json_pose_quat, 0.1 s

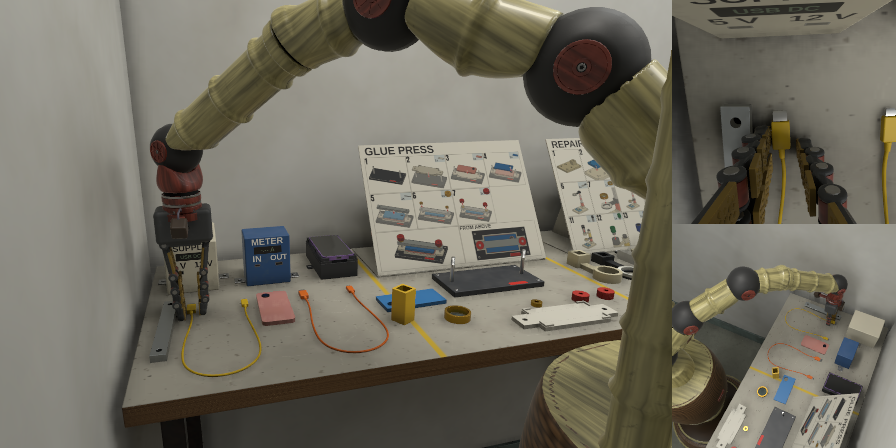R 591 489 860, 0 0 -100, -10 -100 0, 23. Camera -235 524 1235, 90 -34 -28, -35 -94 0
{"arm": {"position": [0.591, 0.489, 0.860], "rotation": [0.001, 0.999, -0.048, -0.001], "gripper": 0.023}}

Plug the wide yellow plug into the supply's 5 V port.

{"arm": {"position": [0.591, 0.489, 0.858], "gripper": 0.000}}
